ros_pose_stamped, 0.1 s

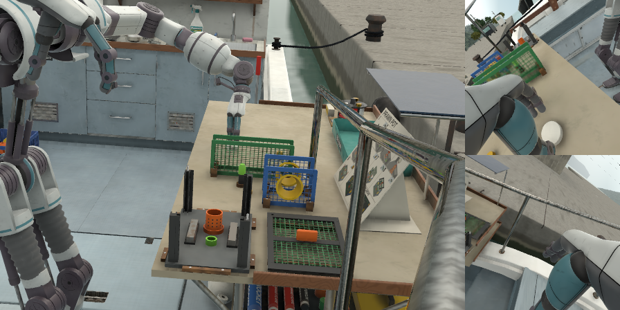R 501 -689 1418, 0 0 -100, 100 0 0, 119, tips 21 -14 152, 30 130 154, 6 130 155. L 494 572 936, 0 -1 -100, -20 98 -1, 60, tips 21 -18 153, 30 -98 155, 6 -98 155. Base. Camera 1020 -1632 1659, -22 92 -33, 97 25 6
right_pose: {position: {x: 0.5014, y: -0.6888, z: 1.4181}, orientation: {x: 0.707, y: 0.707, z: -0.001, w: 0.002}}
right_gripper: {position: 0.1190}
right_thumb: {thumb_x: 0.0213, thumb_y: -0.0136, thumb_z: 0.1519}
right_index: {index_x: 0.0300, index_y: 0.1296, index_z: 0.1536}
right_middle: {middle_x: 0.0057, middle_y: 0.1303, middle_z: 0.1545}
left_pose: {position: {x: 0.4936, y: 0.5719, z: 0.9362}, orientation: {x: 0.103, y: -0.995, z: 0.005, w: 0.000}}
left_gripper: {position: 0.0600}
left_thumb: {thumb_x: 0.0211, thumb_y: -0.0179, thumb_z: 0.1533}
left_index: {index_x: 0.0302, index_y: -0.0982, index_z: 0.1547}
left_middle: {middle_x: 0.0060, middle_y: -0.0985, middle_z: 0.1548}
base: {forward: 0.0000, left: 0.0000, turn_left: 0.000}

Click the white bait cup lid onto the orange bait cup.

right_pose: {position: {x: 0.5011, y: -0.6896, z: 1.4179}, orientation: {x: 0.707, y: 0.707, z: -0.001, w: 0.002}}
left_pose: {position: {x: 0.4936, y: 0.5751, z: 0.9321}, orientation: {x: 0.103, y: -0.995, z: 0.001, w: 0.000}}
left_gripper: {position: 0.0604}
left_thumb: {thumb_x: 0.0212, thumb_y: -0.0179, thumb_z: 0.1533}
left_index: {index_x: 0.0302, index_y: -0.0984, index_z: 0.1547}
left_middle: {middle_x: 0.0061, middle_y: -0.0986, middle_z: 0.1548}
base: {forward: -0.0001, left: -0.0001, turn_left: 0.000}
